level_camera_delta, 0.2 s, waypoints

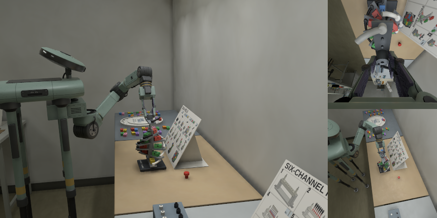R -83 332 1508, 11 85 -51, 98 0 21, 31. Base. Camera 1478, 0 20 98, 100 2 0

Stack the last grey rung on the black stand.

R500505500500500500469 B500500500
